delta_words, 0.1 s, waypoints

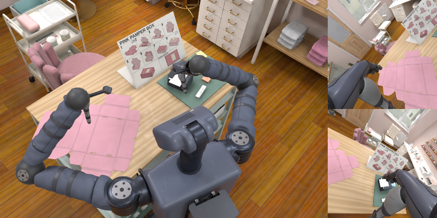R 96 1003 879, 0 100 0, -43 0 90, 96, tips 15 -12 123, 21 106 124, 4 106 125, -13 107 122, -28 104 102. L -279 962 691, 0 100 0, 43 0 -90, 96, tips 15 12 123, 21 -106 124, 4 -106 125, -13 -107 122, -28 -104 102. Base. Camera 2233, 2 81 59, 100 -3 0

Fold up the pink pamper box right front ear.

R right 1 tipaway 0 L right 1 tipaway 0 B500500607
